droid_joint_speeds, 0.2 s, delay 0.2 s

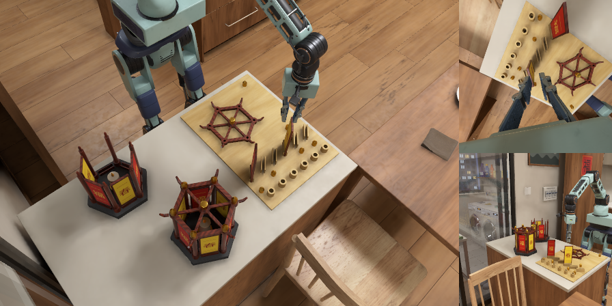R joints -6 49 1 71 -1 60 52, 640 67 218, 0 -1 -100, -70 -71 1, 23. Torso joints 437. Base. Camera 1043 -599 1190, -37 37 -85, 66 75 4

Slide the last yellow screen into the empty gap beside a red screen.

[-0.01, 0.05, 0.00, 0.01, 0.00, -0.06, 0.01, 0.84, 0.000, 0.000, 0.000, 0.00]
